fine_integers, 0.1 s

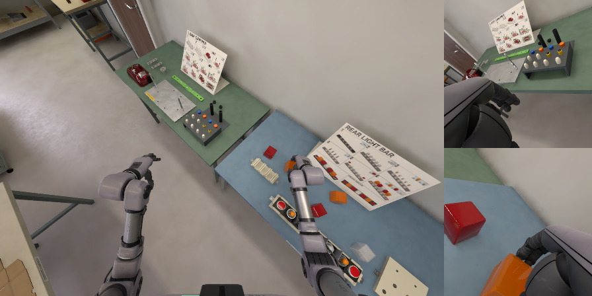R 471 -404 75, 0 0 -100, 95 -31 0, 50, tips 15 14 124, 23 79 126, 5 80 125, -11 40 61, -27 38 56. L 400 310 232, 0 0 -100, -100 0 0, 96, tips 15 12 123, 26 -105 124, 5 -106 125, -16 -106 122, -40 -102 103. Base. Head 0 66. Camera 220 0 892, 41 0 -91, 0 -100 0
47089,-40373,7550,25432,18430,-13,5029,1475,1437,12433,2342,7940,12550,500,7992,12524,-1141,4004,6112,-2714,3771,5579,40026,30969,23161,22212,-22213,2,9600,1503,1200,12308,2592,-10546,12443,500,-10622,12529,-1612,-10634,12168,-3973,-10204,10318,0,0,0,8,11492

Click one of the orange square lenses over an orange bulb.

46000,-40261,12139,25619,18227,31,3583,1689,4001,11903,2246,6477,12357,500,6624,12225,-1140,4005,5860,-2711,3771,5495,40031,30942,23157,22216,-22208,2,9600,1500,1194,12310,2592,-10540,12445,500,-10616,12531,-1611,-10632,12168,-3972,-10201,10319,1,-12,-1,12,11492
